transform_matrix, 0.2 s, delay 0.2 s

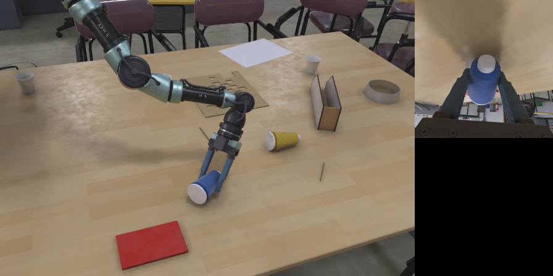R 340 -326 36, -50 -39 -77, 61 -79 0, 47. Camera 60 -1050 784, 28 75 -60, 94 -33 3
matrix: 0.614 0.610 -0.501 0.340 0.473 -0.792 -0.386 -0.326 -0.632 0.000 -0.775 0.036; gripper: 0.047

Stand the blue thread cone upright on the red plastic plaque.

matrix: 0.765 0.476 -0.435 0.341 0.416 -0.880 -0.231 -0.355 -0.493 -0.004 -0.870 0.090; gripper: 0.037
